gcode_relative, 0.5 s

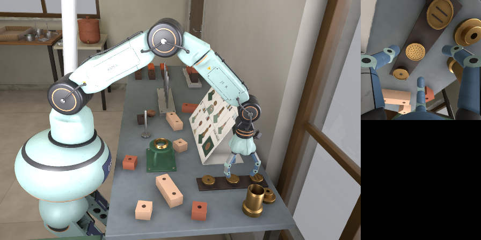R 562 -114 80, 0 0 -100, 5 -100 0, 88, tips 0 -52 147, 45 26 147, -45 26 147. Base. Camera 236 -897 728, 11 87 -48, 99 -11 4

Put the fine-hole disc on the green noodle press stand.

G91 G1 X-10.1 Y10.1 Z-42.6 A0.0 B0.0 C0.0 S46.5
M100 (thumb) 0.0 22.9 -3.9
M100 (index) -25.0 -14.5 -5.0
M100 (middle) 24.2 -14.4 -4.9
